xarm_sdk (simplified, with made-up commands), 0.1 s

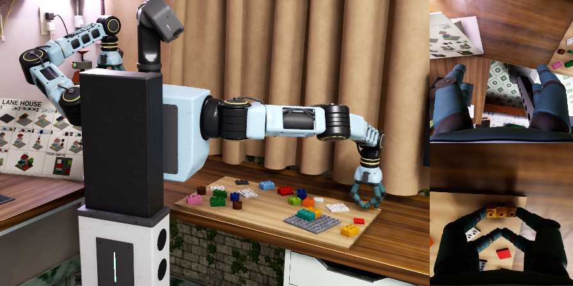R 485 -565 780, 0 0 -100, -15 -99 0, 41, tips 19 -28 131, 19 29 131, -19 6 124, -19 -6 124. L 452 349 1106, 0 0 -100, 0 -100 0, 112, tips 19 66 131, 19 -66 131, -19 -66 131, -19 66 131. Base. Camera -1283 -651 1453, 91 32 -27, 33 -94 1
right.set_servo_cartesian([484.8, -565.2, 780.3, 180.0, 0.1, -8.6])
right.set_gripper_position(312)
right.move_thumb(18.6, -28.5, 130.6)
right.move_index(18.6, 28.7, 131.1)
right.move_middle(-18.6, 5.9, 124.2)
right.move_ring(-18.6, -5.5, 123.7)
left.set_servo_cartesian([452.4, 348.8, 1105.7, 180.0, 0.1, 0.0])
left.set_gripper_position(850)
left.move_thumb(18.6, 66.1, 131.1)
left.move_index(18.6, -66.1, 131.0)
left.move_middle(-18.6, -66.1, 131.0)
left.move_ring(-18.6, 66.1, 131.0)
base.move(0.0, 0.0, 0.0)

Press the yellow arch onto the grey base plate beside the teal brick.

right.set_servo_cartesian([479.6, -560.5, 801.2, 180.0, 0.1, -8.8])
right.set_gripper_position(198)
right.move_thumb(18.6, -0.7, 120.7)
right.move_index(18.6, -11.3, 113.1)
right.move_middle(-18.6, -7.6, 116.9)
right.move_ring(-18.6, 8.0, 116.9)
left.set_servo_cartesian([452.2, 348.9, 1105.8, 179.9, 0.1, 0.0])
base.move(-0.1, -0.1, 0.0)
